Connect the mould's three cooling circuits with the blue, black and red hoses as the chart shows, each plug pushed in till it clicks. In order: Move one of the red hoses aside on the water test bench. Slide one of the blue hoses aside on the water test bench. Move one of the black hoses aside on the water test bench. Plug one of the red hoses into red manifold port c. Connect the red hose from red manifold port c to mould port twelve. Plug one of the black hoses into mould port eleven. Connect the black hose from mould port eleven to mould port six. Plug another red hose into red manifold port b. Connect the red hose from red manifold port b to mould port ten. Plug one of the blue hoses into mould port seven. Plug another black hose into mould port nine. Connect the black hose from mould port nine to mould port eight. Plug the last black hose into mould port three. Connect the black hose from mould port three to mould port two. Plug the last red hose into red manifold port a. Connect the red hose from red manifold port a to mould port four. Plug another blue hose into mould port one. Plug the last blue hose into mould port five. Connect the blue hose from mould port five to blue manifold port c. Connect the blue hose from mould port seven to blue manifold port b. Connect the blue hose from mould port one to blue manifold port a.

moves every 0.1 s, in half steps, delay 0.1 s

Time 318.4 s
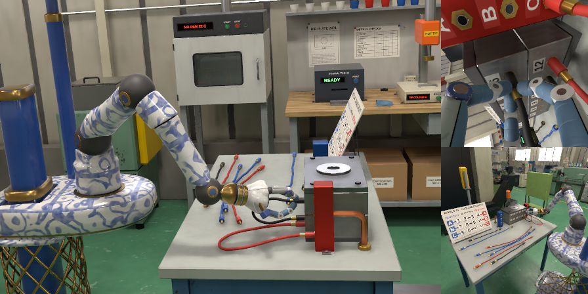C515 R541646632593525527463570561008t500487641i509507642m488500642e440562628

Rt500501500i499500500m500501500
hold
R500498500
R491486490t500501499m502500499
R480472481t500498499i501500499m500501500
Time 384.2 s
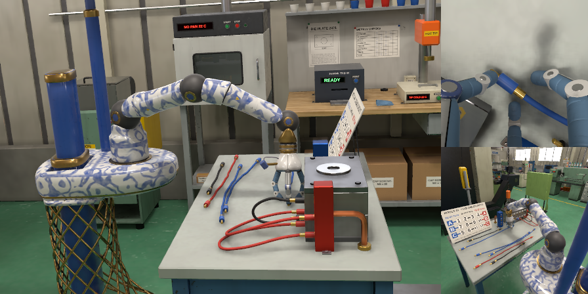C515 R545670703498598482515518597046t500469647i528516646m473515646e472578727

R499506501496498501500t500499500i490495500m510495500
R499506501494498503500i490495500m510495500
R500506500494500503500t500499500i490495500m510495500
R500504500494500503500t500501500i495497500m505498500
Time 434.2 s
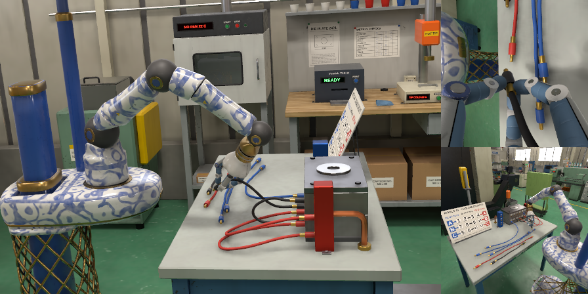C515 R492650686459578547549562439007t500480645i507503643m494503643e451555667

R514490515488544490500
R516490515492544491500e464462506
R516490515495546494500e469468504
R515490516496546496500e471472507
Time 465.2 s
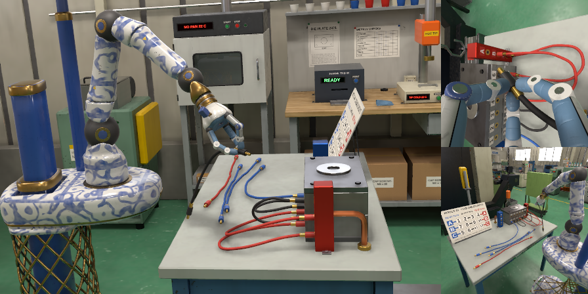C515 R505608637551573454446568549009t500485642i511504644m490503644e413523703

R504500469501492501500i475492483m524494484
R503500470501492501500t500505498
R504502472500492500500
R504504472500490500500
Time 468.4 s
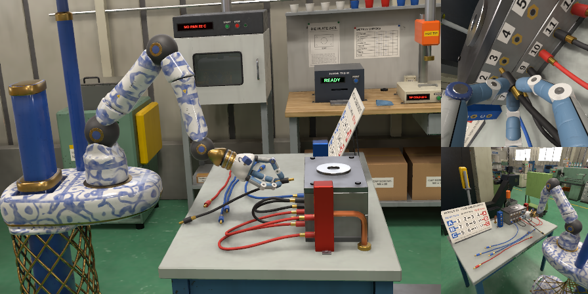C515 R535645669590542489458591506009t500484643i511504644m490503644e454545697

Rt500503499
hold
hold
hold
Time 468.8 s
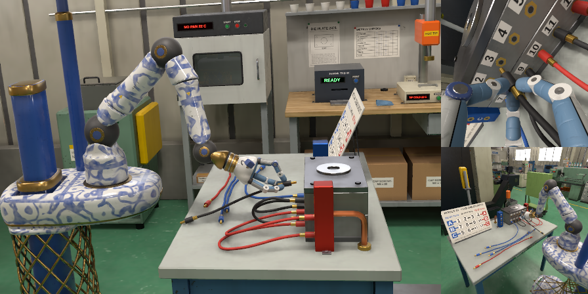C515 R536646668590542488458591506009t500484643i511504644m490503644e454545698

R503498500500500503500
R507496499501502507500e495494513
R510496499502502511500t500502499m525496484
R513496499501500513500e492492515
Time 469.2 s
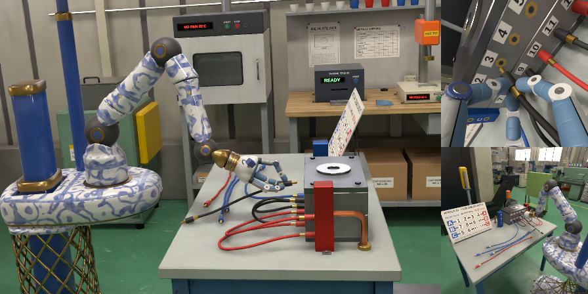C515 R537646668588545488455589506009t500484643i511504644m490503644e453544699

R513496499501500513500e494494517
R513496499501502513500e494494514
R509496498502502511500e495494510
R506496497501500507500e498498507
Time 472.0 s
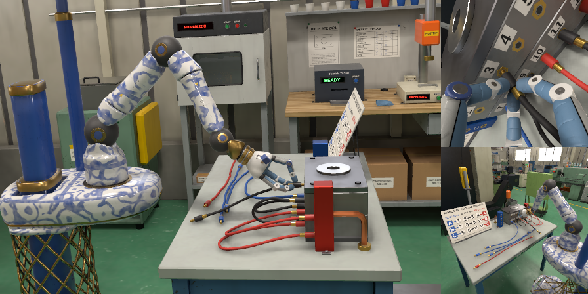C515 R544646668582556488444583508009t500484643i511505644m490504644e454545702

hold
R507498499t501502499i470490477m528493480
R510496499t501503499i469490477m529493480
R508498500m529493479
R507502502i470491479m528493481
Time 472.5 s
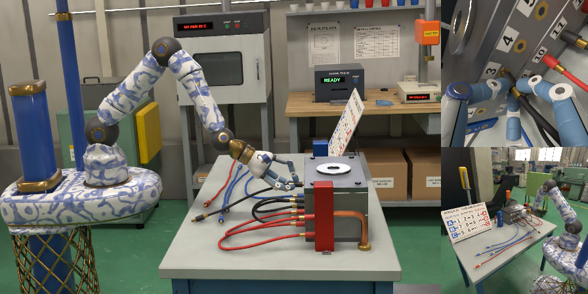C515 R545646668582556488444583508009t500485643i511505644m490504643e454545702

R507504499
R507502496
R509500495
Ri470491478m528493480
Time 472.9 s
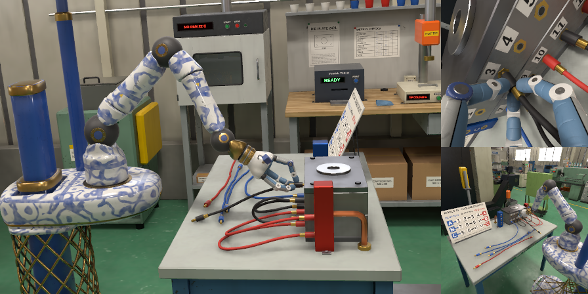C515 R545646667582556488444583508009t500485643i511505644m490504643e454545702

R511500498
hold
R514500498
R517500498
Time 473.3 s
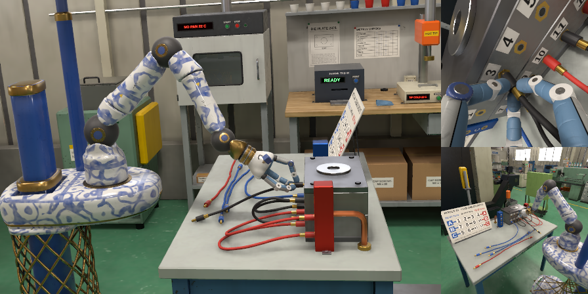C515 R545646667582556488444583508009t500486643i511506644m490505643e455545702

R520500498m528493481
R523500498t501501500
R524500497t500510494i476486483m523487484
R527500497
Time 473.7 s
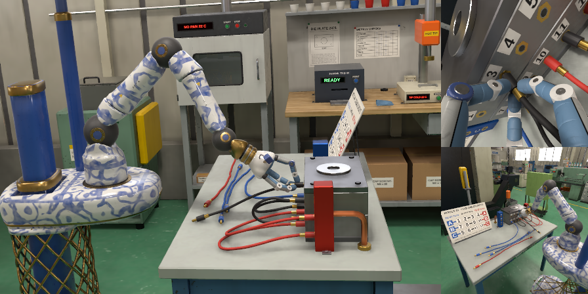C515 R546646667582557488444582508009t500486642i511506644m490505643e455546702

R521502497
hold
hold
R511502498500500497500t500504498i487493493m512493493
R504502499t500500501i499500500m501500500
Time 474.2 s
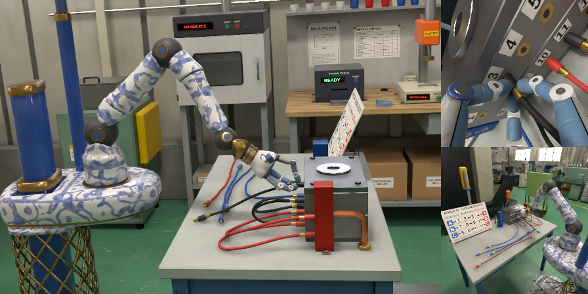C515 R546646667582557488444582508008t500487642i511506644m490505643e455546702

Rt500499500i500501500m500501500
Ri501501500m499501500
hold
R503498500
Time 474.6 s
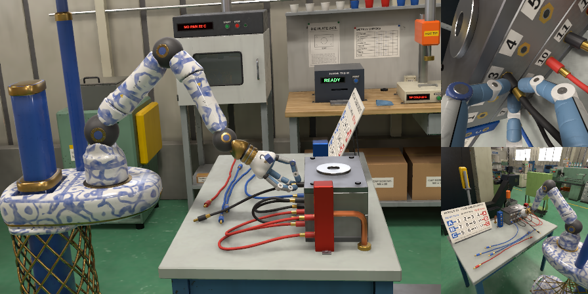C515 R547646667582556488445583508012t500486642i512507644m488506643e455546702

R496482501
R483462502t500497500i501500500m499501500
R457452504504504502500t500488502i511506500m489507501
R437456506511510503500t500485503i514508501m486509502
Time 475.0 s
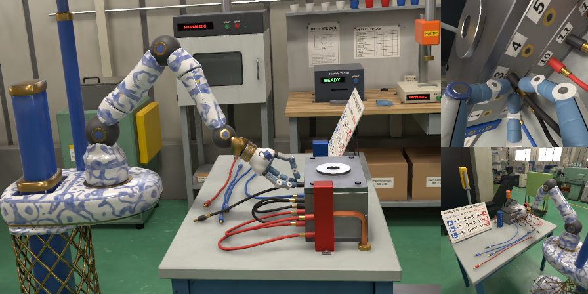C515 R544640668582556488445583508014t500484642i513507644m488507644e448540703

R436468504525522507500t500488504i512507502
R442478505536532510500t500493503i507504502m492505502
R449482504541536512500t500496502i503502501
R455484504542538513500
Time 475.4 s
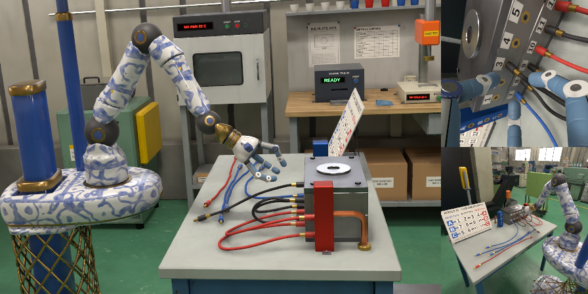C515 R530634669577563486445576535044t500470646i526515646m474515646e435531701

R456486502539540513500
R455488504539542513500
R455492504536542513500
R455494501533544513500
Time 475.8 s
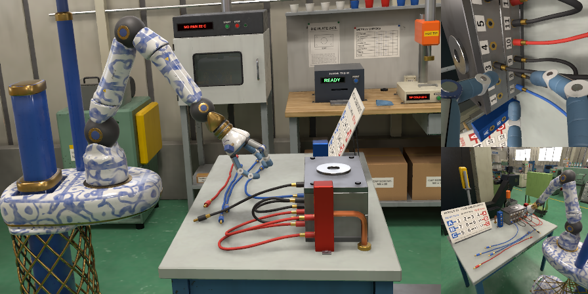C515 R520631669566573484455555570047t500468647i527516646m473516646e424526696

R456498502533544513500
R456500502533544513500
R456500500533546513500
R456500502532546514500
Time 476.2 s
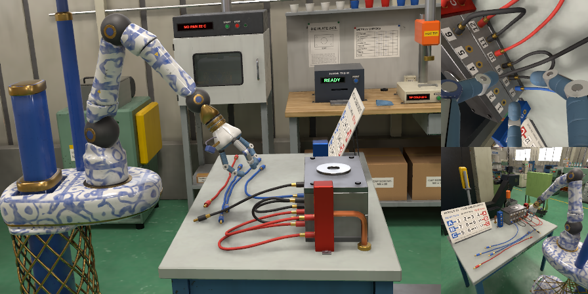C515 R510631669554582484479532593047t500468647i527516646m473516646e416524693

R457500501529546514500
R456500500528548515500
R457500501526548517500
R459498500525550515500
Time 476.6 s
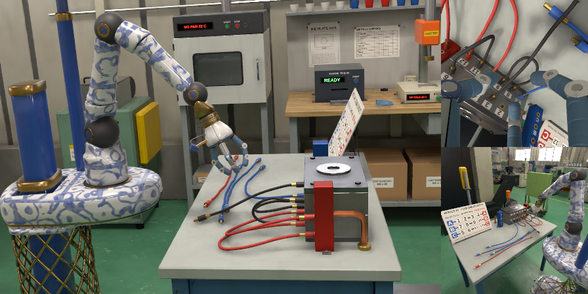C515 R500631669540591486512510599047t500468647i527516646m473516646e413523695

R459500500523550517500
R459502500522550518500
R465508500519552518500
R472518499516552518500
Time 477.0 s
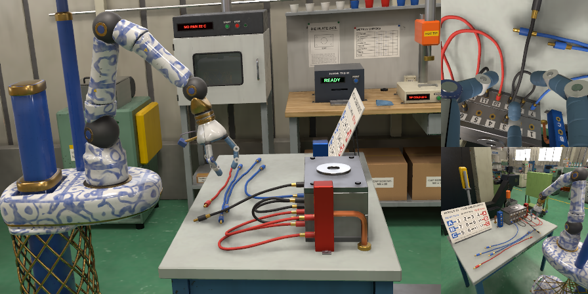C515 R491631669524597489547498588047t500468647i527516646m473516647e413523695

R480530499513552518500
R489538500511552517500
R492542500509552519500
R493544498506552519500
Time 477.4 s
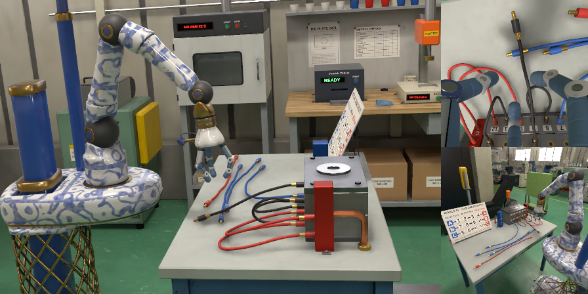C515 R486638669508599493578498562047t500468647i527516646m473516647e421526690

R493544498503554519500
R494542500502552520500
R494540500501548518500
R492540500498546515500
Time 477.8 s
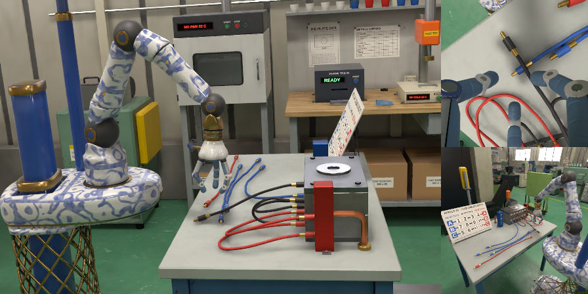C515 R484648669491599497596510527047t500468647i527516646m473516647e433532686

R492542500498536513500
R492544500500524508500
R492540500500512503500
R493530501
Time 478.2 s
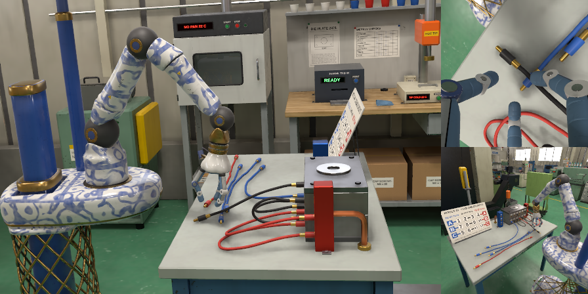C515 R482657669481598500598519503047t500468647i527516646m473516647e440537684

R496516501500500500500
hold
hold
hold
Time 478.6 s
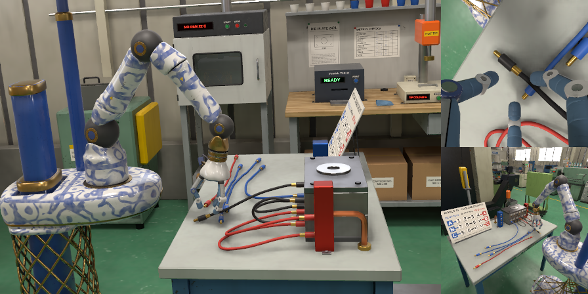C515 R482661669481598500598519503047t500468647i527516646m473516647e441538684

hold
R491510505499504501500
R483520511500508503500
R483528511500508503500
R484530506500506503500
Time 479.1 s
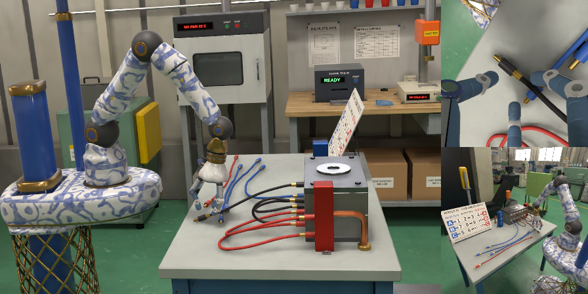C515 R479663671480598500598520499047t500468647i527516646m473516647e443539684

R490524504
R497516503500502500500
R499508501
hold
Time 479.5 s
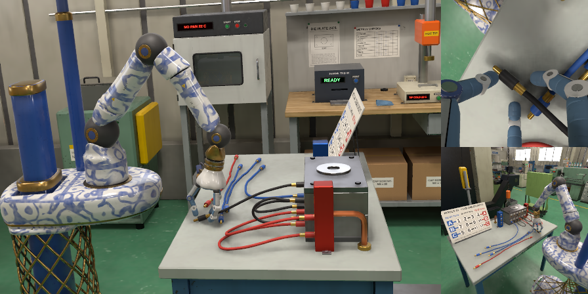C515 R478668671479598501598521496047t500468647i527516646m473516647e445541683

R500500500
hold
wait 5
R499502501
R496508501
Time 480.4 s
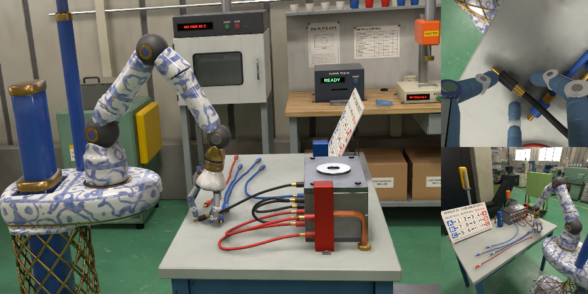C515 R478669671479598501598521497047t500468647i527516646m473516647e445541683

R496510501
R500508500
R500506500
R500508500i501501501
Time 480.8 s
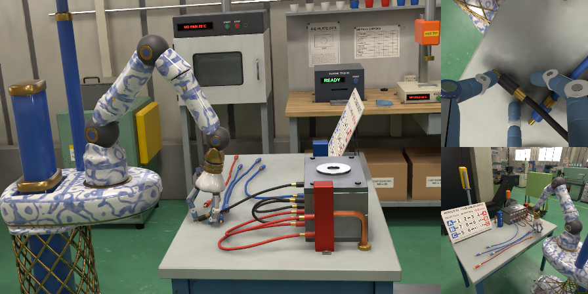C515 R477670672479598500598521496047t500468647i527515646m473515646e446541683

Rm499501501
hold
R497504500i501502501m499502501
R497506500i501503501
R500506500m499502501
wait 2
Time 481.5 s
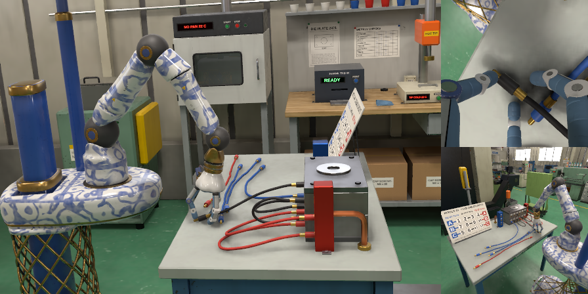C515 R477670672480598500598520497047t500468647i527515646m473515646e446541683

Rm498503501
Ri502503502
hold
Ri502504502
R500506500500500503500i496499501m504499501
R500506500501500504500i491496501m509495501
R500506500500500506500i490495500m510495500
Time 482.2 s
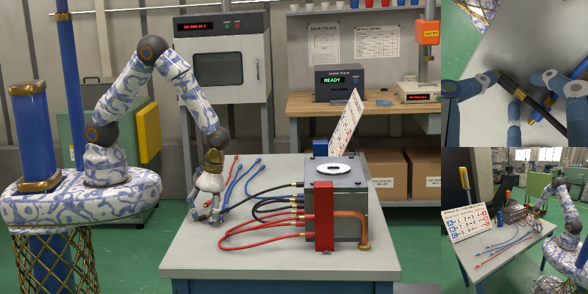C515 R477670672479598501598521497044t500468647i525514647m475514647e446542683

R499508499501500507500i489494500m511494500
R500506500501500507500i489494500m511494500
R500504500500500506500t500502499i499500499m501500499
R500504500500500506500t500506499i498499498m502500498
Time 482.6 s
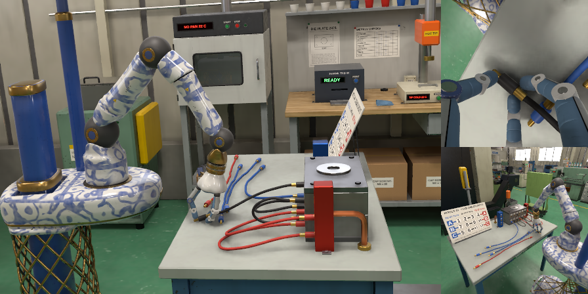C515 R477670672475597501597525497026t500467647i513507647m487507646e448543683

R500504500501500507500t500510497i496498496m504499496
R501502499501500507500i494496496m506497496
R501502499500500506500t500509498i493495497m507496497
R503500500500500508500t500508498i493495497
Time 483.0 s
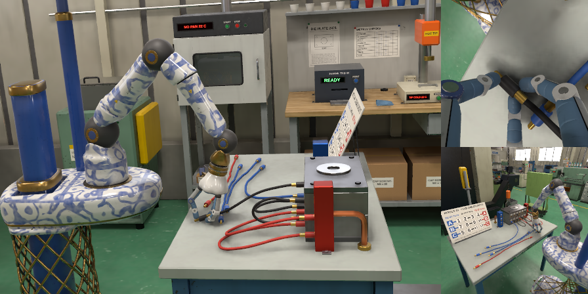C515 R477671672470595502595530497023t500471646i513508644m488507644e450545683

R503496500499500514500m505497498
R504488502501504518500
R508472506501510521500m506498498
R511466515502520520500t500506498i494497497m507498497
